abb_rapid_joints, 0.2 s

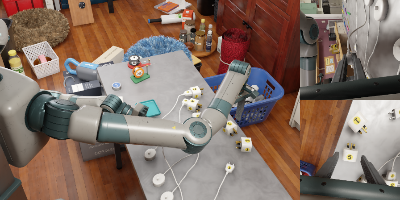R joints 59 63 -42 68 70 -103 -62, 596 -665 70, 0 0 -100, -85 52 0, 68. L joints 45 -17 -78 93 35 -39 104, 359 -487 118, 2 -96 -27, -8 27 -96, 16. Torso joints 642. Camera -546 -887 1151, 67 35 -65, 45 -89 -2
T_ROB_R: MoveAbsJ [59.0,63.4,-42.0,68.3,69.8,-102.6,-61.7], vmax, fine, tool0;
T_ROB_R: g_MoveTo 67.8;
T_ROB_L: MoveAbsJ [45.2,-17.0,-77.5,93.3,34.6,-39.3,104.1], vmax, fine, tool0;
T_ROB_L: g_MoveTo 16.0;
Set_torso [642.2];

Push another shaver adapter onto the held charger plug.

T_ROB_R: MoveAbsJ [58.0,63.2,-42.0,67.9,69.7,-101.5,-61.4], vmax, fine, tool0;
T_ROB_L: g_MoveTo 0.2;
